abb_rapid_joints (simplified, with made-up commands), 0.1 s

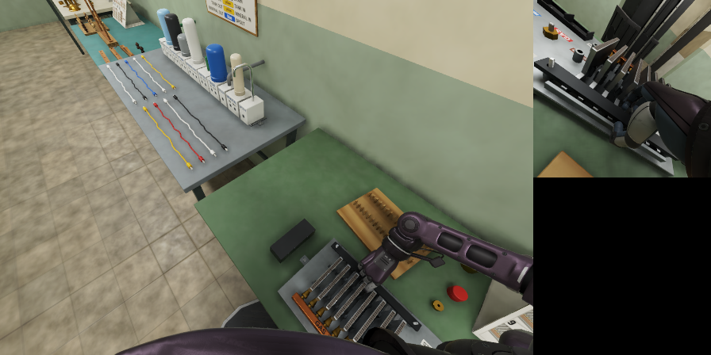R joints 32 69 -72 99 105 -74 -113, 249 -274 25, -11 0 -99, -65 75 8, 14, tips 14 21 90, 15 56 92, 5 38 53, -8 34 48, -17 32 46. Torso joints 763. Base. Camera 124 1 655, 59 4 -80, 6 -100 0
MoveAbsJ [32.4,68.7,-72.0,99.1,104.9,-73.8,-112.8], v10, fine, tool0;
g_MoveTo 14.1;
Set_thumb [13.6,20.6,90.4];
Set_index [14.7,56.4,91.7];
Set_middle [5.3,38.1,52.6];
Set_ring [-7.9,34.2,48.0];
Set_little [-17.1,32.4,46.1];
Set_torso [763.3];
Set_base [0.0,0.0,0.0];

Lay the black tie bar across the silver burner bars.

MoveAbsJ [32.7,69.3,-71.7,100.2,105.1,-74.1,-111.9], v50, fine, tool0;
g_MoveTo 13.6;
Set_thumb [13.6,21.6,90.4];
Set_index [13.7,57.3,91.7];
Set_middle [5.3,38.1,52.5];
Set_ring [-8.0,34.2,47.9];
Set_little [-17.1,32.4,45.9];
